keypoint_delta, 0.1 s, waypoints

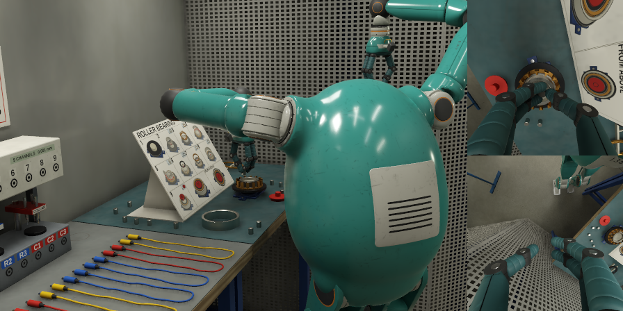R 463 212 1824, 1 100 1, -95 1 -30, 19, tips 0 -19 145, 12 17 146, -12 17 146. L 16 483 1812, -1 100 0, -75 0 67, 0, tips 0 9 145, 12 -6 145, -12 -11 147. Base. Camera 577, -1 24 97, 100 3 0

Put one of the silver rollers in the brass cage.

R501501500503499502495499499t500500500i500500501m500500501 L531509541504501498497501504t500493498i500501500m500511495 B500500500
